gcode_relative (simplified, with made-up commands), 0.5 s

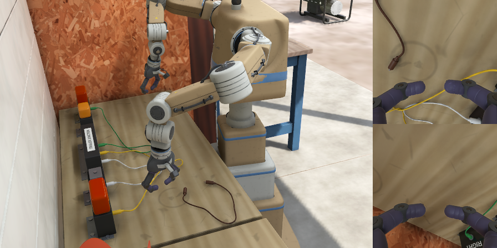R 387 -226 919, 23 -20 -95, 64 76 0, 24, tips 0 -20 130, 0 20 130. L 376 457 876, 7 -19 -98, 87 49 -3, 24, tips 0 21 130, 0 -20 130. Base. Camera 365 1446 1631, -7 -88 -48, -99 12 -6

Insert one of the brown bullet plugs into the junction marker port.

T1 G91 G1 X-0.7 Y2.0 Z0.1
T2 G91 G1 X-39.3 Y-16.4 Z-10.0 A-3.7 B-1.5 C-19.0 S24.2
